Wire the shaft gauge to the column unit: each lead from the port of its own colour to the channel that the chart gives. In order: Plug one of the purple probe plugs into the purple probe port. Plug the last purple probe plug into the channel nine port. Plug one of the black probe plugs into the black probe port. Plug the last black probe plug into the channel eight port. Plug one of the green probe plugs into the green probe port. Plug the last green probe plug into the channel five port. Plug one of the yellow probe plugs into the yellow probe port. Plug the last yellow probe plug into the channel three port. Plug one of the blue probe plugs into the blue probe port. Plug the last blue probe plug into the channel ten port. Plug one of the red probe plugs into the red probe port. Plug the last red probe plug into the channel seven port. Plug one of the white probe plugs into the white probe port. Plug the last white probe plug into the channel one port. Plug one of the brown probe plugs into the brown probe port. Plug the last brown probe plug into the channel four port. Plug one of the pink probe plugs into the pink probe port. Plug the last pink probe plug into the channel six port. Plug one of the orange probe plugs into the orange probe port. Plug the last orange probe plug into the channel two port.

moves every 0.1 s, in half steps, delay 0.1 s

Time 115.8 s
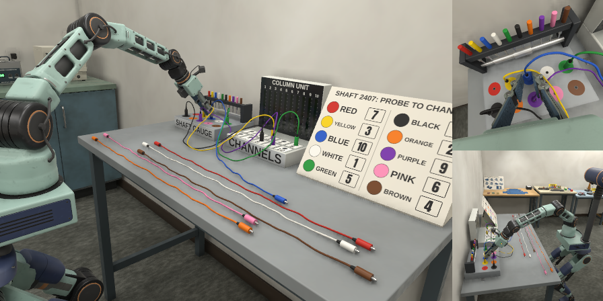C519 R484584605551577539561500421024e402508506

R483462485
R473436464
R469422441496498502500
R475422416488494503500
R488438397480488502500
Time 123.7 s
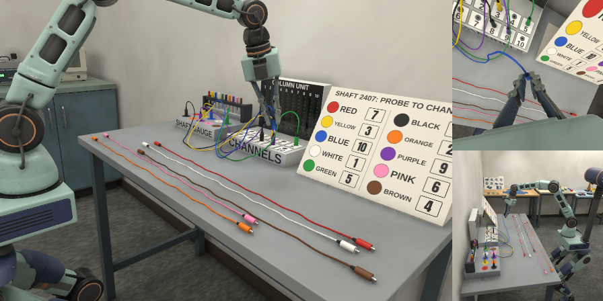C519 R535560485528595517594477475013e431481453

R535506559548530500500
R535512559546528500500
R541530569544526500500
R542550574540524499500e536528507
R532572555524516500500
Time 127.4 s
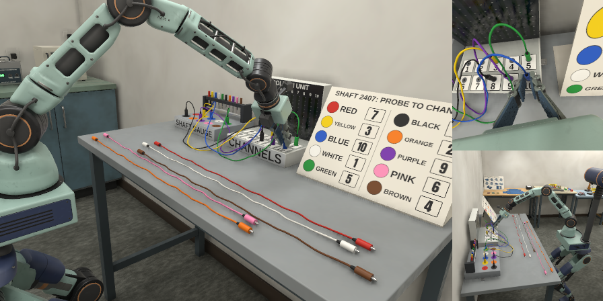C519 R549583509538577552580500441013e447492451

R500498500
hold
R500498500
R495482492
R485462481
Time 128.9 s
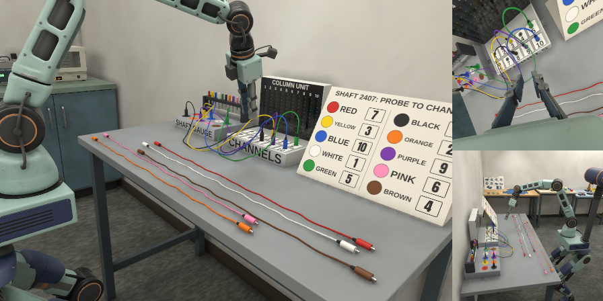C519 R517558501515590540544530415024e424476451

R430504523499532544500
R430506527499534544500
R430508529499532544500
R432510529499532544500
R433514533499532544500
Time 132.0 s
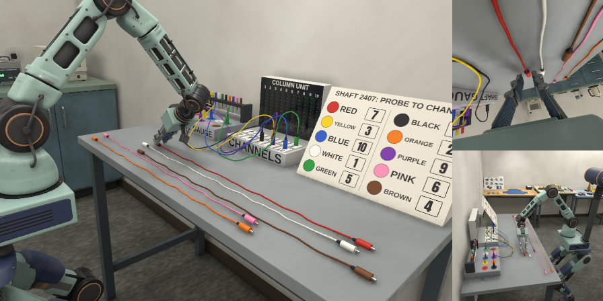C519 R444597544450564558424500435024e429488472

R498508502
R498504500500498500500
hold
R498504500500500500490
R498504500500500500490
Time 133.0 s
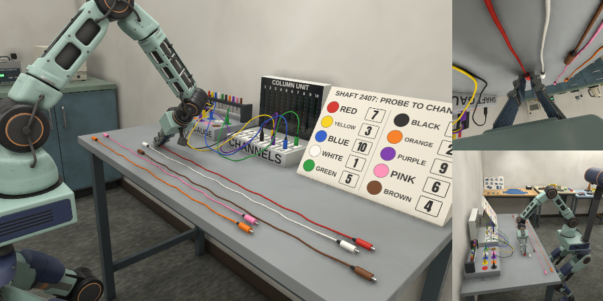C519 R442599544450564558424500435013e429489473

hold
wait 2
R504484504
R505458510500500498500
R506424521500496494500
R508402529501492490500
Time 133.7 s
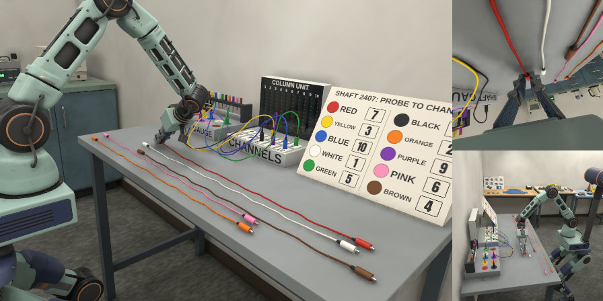C519 R443593546450565558425501434013e426485471

R511402535500482478500
R513412539501472466500
R513430543501468460500
R514446545503468460500
R516456549503468460500
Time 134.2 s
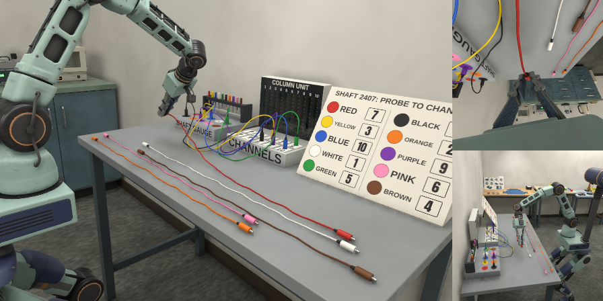C519 R446571555457576549441517421013e417480469

R516464551501468458500
R516472555501468458500
R517478558501468458500
R519484558503468460500
R517490560503468458500
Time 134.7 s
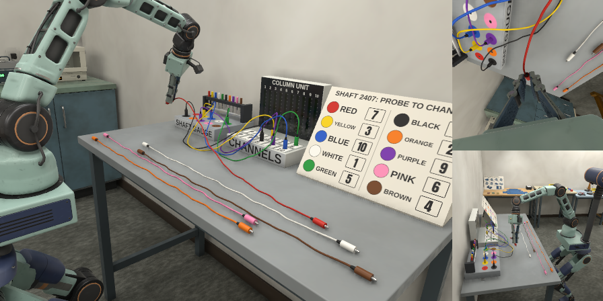C519 R451562570476589539479535409013e413482476

R517496562501468458500
R519498564501468458500
R519500562503468458500
R519500560503468458500
R519500560501468458500
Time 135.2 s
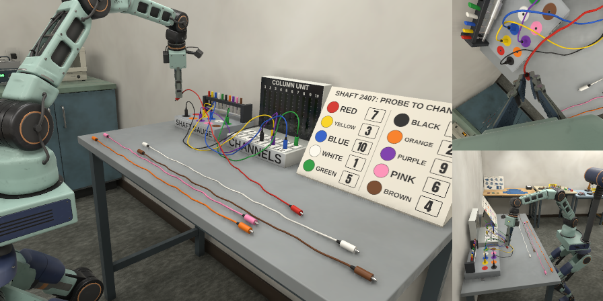C519 R456560587500593537522536409013e410489487

R519502560501468458500
R519502560503468458500
R519502560503468458500
R521506562501468458500
R521514566501468458500
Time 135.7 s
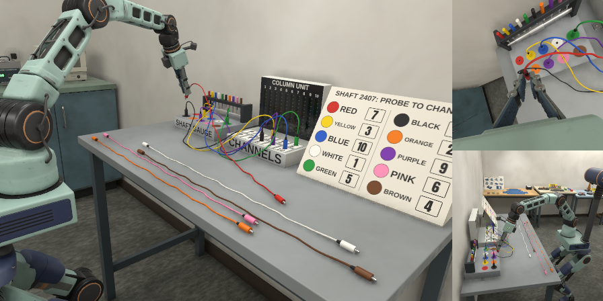C519 R461560603524587542560521423013e406495495

R526532574503470462500
R528552580502476470500
R521570558501486482500
R512574529503494492500
R505554508
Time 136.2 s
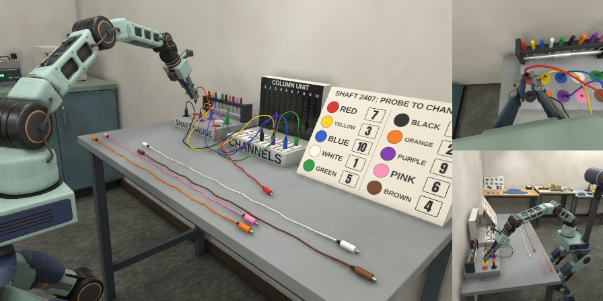C519 R468571622538578550580500440013e406510507

R502532500
R500512498
hold
hold
hold
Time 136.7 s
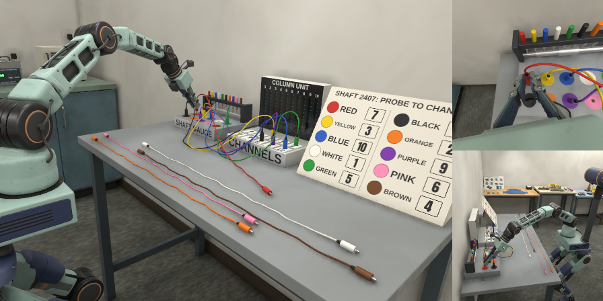C519 R468579623538577551580500440013e406512508

hold
R500502500
R500504500
R500508500
R500510500
R500514500
R498518500
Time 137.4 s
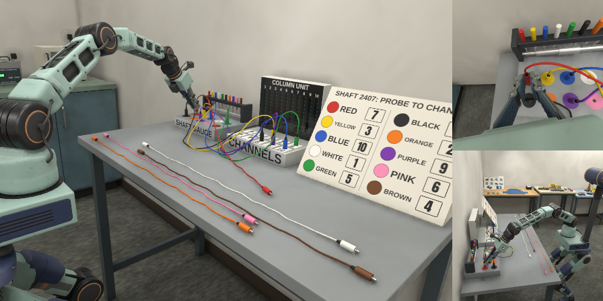C519 R468581623538577551580500440013e406513508

R498526500
R498536498496500502500
R498542498494500504500
R498546496
R498544496
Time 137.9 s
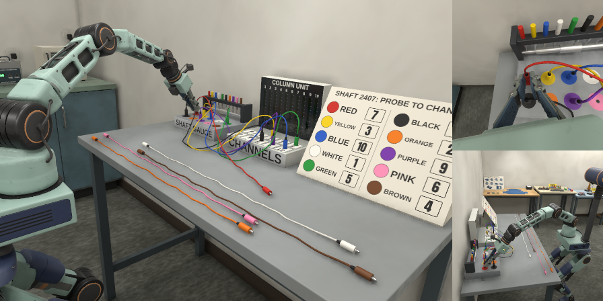C519 R468583623539576552580500440013e406514509

hold
hold
R498526498
R498512498496502504500
R500504500
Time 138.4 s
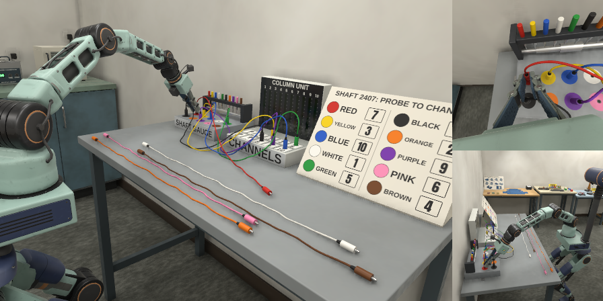C519 R468584623538576552580500440013e406514509

R500498500498500500500
hold
R500498500500500500511
hold
hold
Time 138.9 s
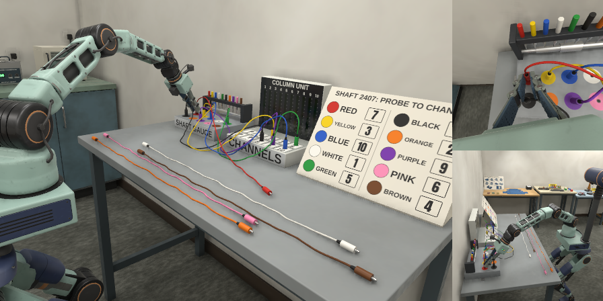C519 R468583623538577551580500440023e406514509

hold
R498496498
R493482491
R488462479
R481436456
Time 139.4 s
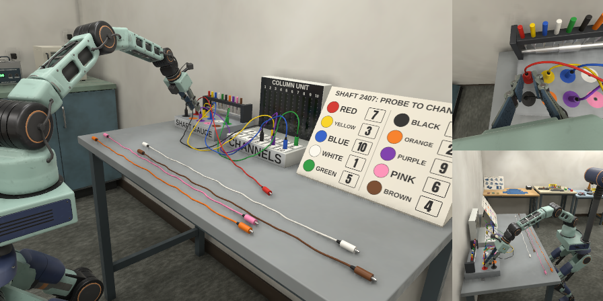C519 R467581622538577551580500440024e406512508

R481422434496500502500
R491426409490496503500e483418436
R502442394482492503500e493426431
R513458383471488506500
R520470375461482507500
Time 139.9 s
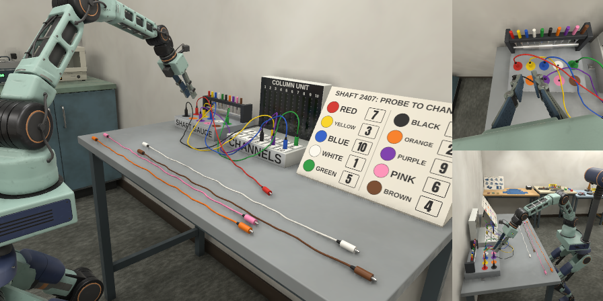C519 R464563600535581546583496444024e401491493

R528480376455480508500
R534486374451478508500
R540492375449478508500
R544496375449476508500
R548502377449476508500
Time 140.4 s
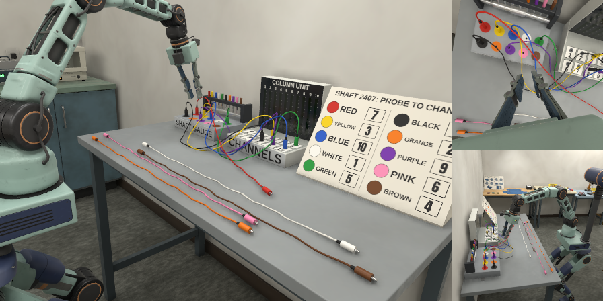C519 R475558562523597511593481470024e410485482

R554506382451478508500
R559512384451478508500
R563516385451478508500
R565518385449478508500
R565518385449478506500
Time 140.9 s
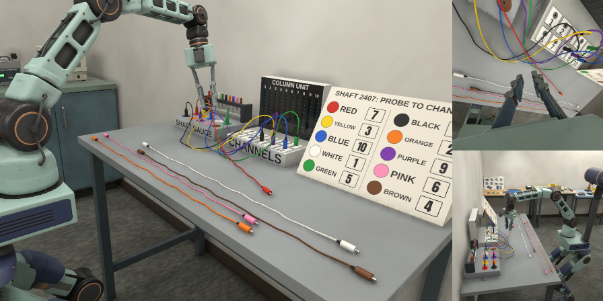C519 R489561534519595476598480497024e418490484

R565520387451478506500
R563520389451478506500
R563522391453478506500
R561524388453478506500
R559530390461482505500e514516505
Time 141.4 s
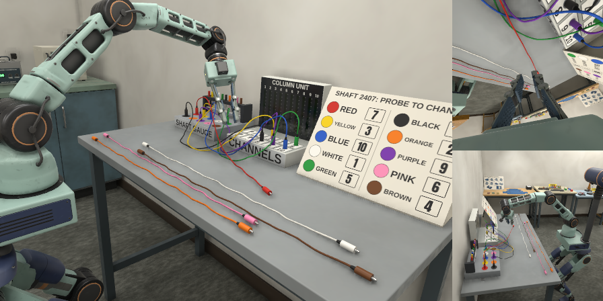C519 R507566503522578441597491524024e427497487

R557542394470486504500e516512501
R552558402480490502500
R545574411490494501500
R531578432496498500500
R520572451
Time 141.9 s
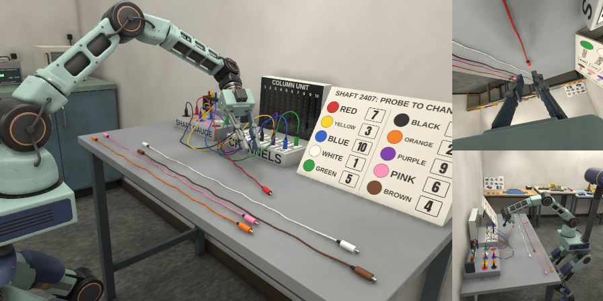C519 R520581477526565428594501535024e433501486

R510552473
R505528488
R502512496
hold
hold
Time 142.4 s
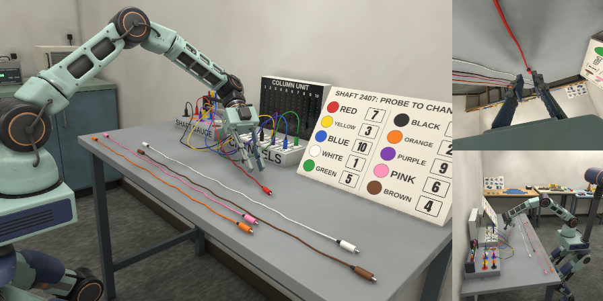C519 R523591471526564428594500535024e436504486

hold
hold
R503504490500498500500
R508510479500496500500
R515516463500492500500
R520522451500490500500
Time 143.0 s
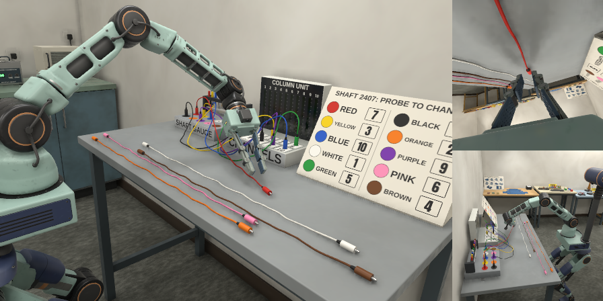C519 R524593468528565429593500537024e436503485

R522528452
R517532463500498500500
R510528479
R503518490
R500508498
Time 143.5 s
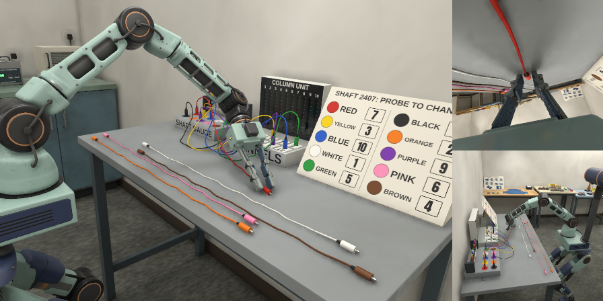C519 R528600459531564430591500541024e439504483

hold
R500508498500500500490
R500508498500500500490
R500508498500500500490
R500506500500500500486
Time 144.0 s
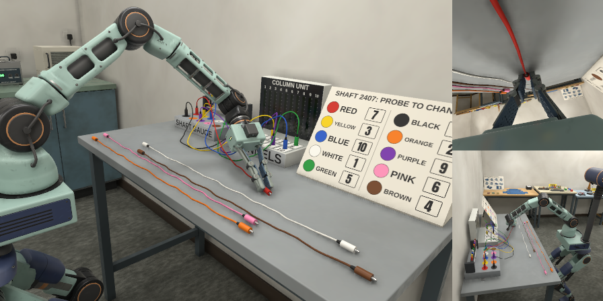C519 R528600458531564430591500541014e439505483

hold
hold
hold
hold
R498484506
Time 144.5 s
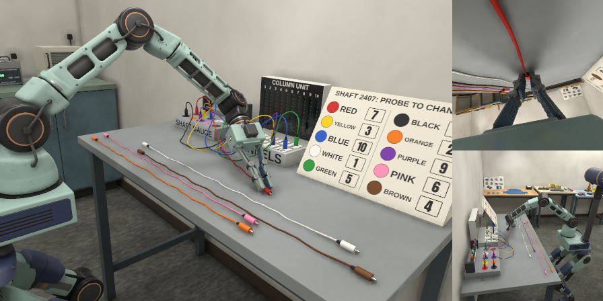C519 R528600458531564430591500541013e439505484

R495458512502500502500
R488420519506502500500
R484392525510506499500
R477386532522514496500
R475392540537520495500
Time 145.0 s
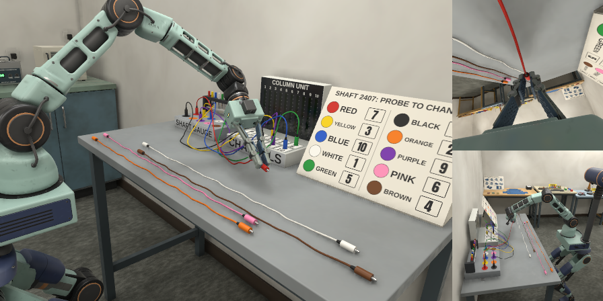C519 R525581463530568433592497538013e434496479

R470412544544524496500
R468430552549528494500
R463452559549528492500
R458466569549526494500
R456482573549526494500
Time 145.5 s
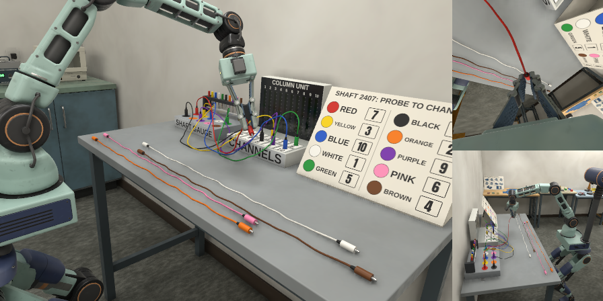C519 R516561477523589461597480510013e425482466

R458494575549528494500
R468498578549528494500
R477500582551526492500
R491502584549526492500
R503500587549526492500
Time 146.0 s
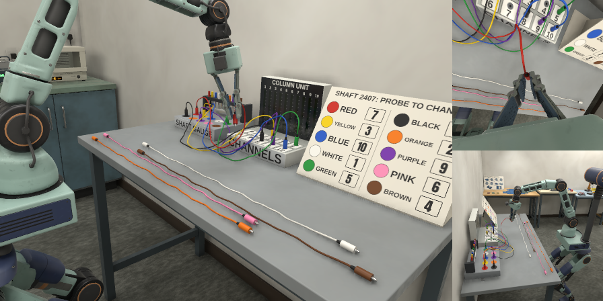C519 R507560501525597503593477471013e415474457

R519502584549526492500
R530502581551526492500
R538504581551524492500
R544510580547524492500
R551530588541522493500
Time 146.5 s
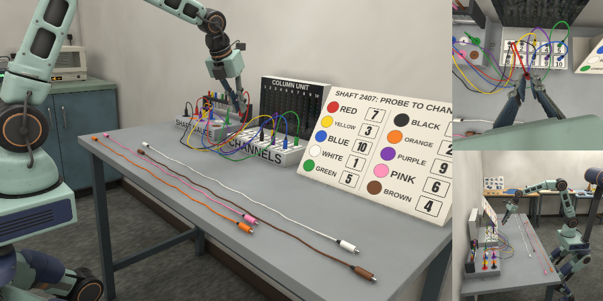C519 R513560522534587536583490445013e416474455

R553552590533518495500
R541574565520510496500
R520580532
R507562511
R502538502500500498500
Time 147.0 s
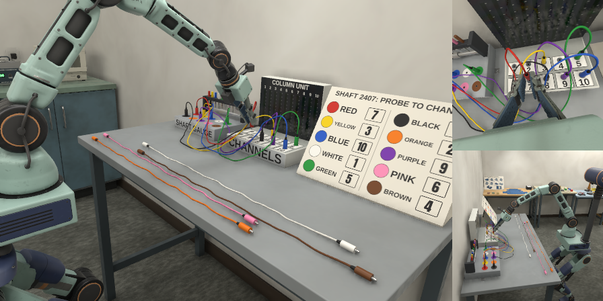C519 R523576538541577548576500435013e428482462

R498516500
hold
hold
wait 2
R500504500
R498508500
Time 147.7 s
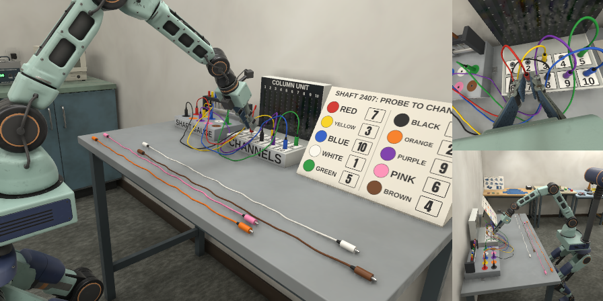C519 R523579538542577548576500435013e430483462

R498512500
R500512500
R500516500
R498518500
R498522500
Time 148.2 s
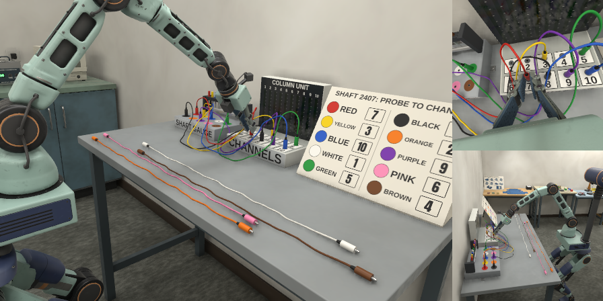C519 R523582538542577548576500435013e432484462

R498532498498500504500e507510513
R498534498
R498538498
R496532496494500506500
hold
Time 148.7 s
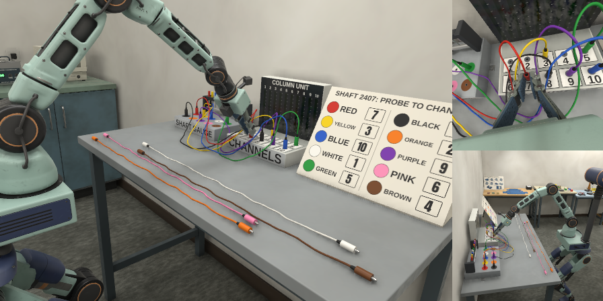C519 R523584539543576549576500435013e432485463

hold
R498520498496500504500
R498510498498500504500
R500504498
R500498498
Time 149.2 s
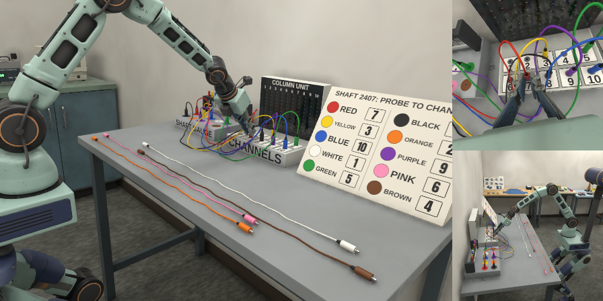C519 R523584539542576549576500435013e432485463

hold
R500498498500500500511
hold
hold
hold
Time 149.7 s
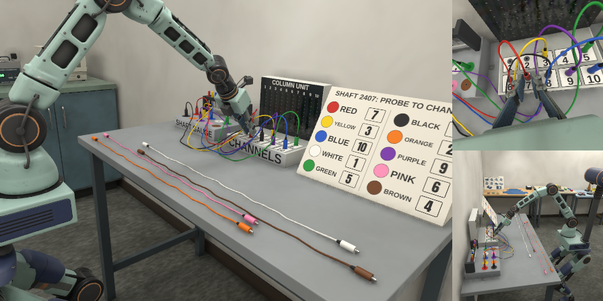C519 R523584538542577548576500435023e432485463

R498496500
R493482493
R483462483500500502500
R466434469499506508500
R449416460501514518500
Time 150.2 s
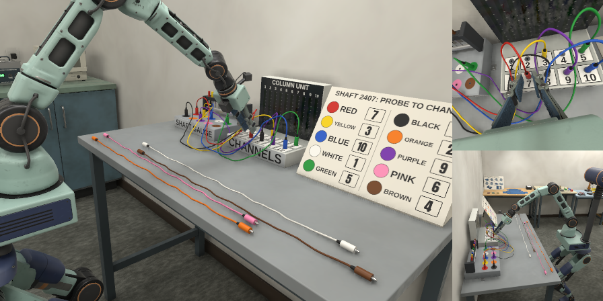C519 R521580537541577548576500435024e429482461

R441422463500524530500
R442444469499530540500
R444462477499532544500
R441470479500534546500
R439478483500534546500
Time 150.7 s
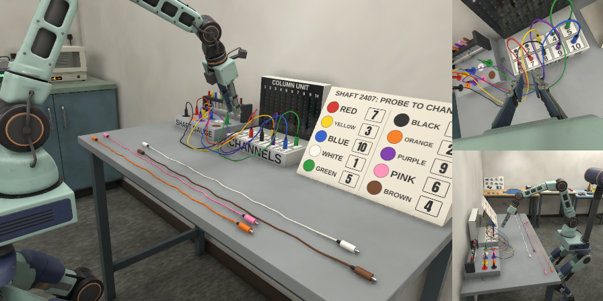C519 R506562527528587541556520420024e415474458

R439486487499534544500
R435492489499534544500
R435494491500534546500
R434500493500532546500
R436506495500532544500
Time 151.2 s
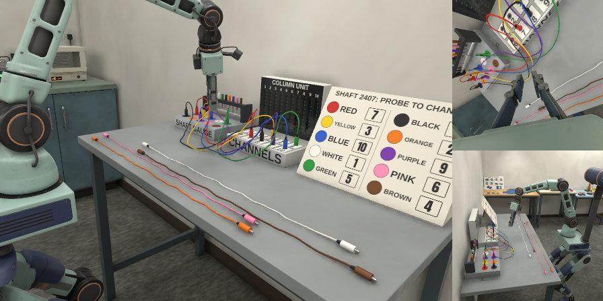C519 R489558523501593536516535408024e413474457

R436510497500534544500
R436512497500534544500
R436518499500532544500
R438520501500532544500
R440524503500532544500
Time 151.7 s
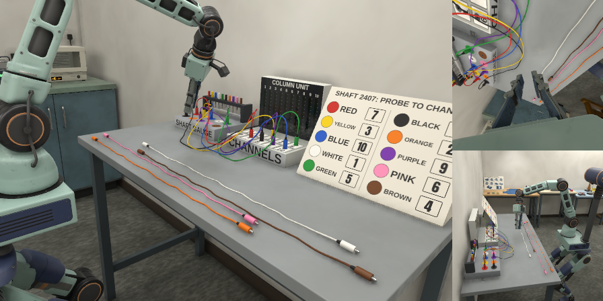C519 R471561522475588540471533410024e414474457

R439528505500532544500
R443532508501532542500
R443540512501532542500
R440560517501530542500
R440578525501528536500
